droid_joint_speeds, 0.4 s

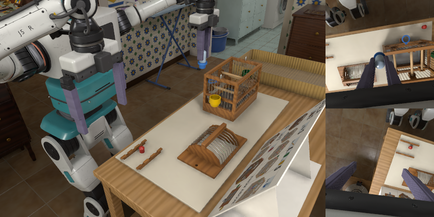R joints 121 51 -92 99 114 -108 52, 420 -259 319, 0 0 -100, 0 100 0, 128. L joints 117 54 -96 101 109 -103 40, 434 275 274, -1 -1 -100, 15 99 -1, 25. Torso joints 345. Base. Camera 838 -611 670, -47 69 -55, 84 54 -5

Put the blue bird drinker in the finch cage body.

[0.00, 0.00, 0.00, 0.00, 0.00, 0.00, 0.00, 0.00, -0.01, 0.49, 0.00, -0.15, -0.22, -0.17, -0.60, 0.85, 0.000, 0.000, 0.000, 0.000]
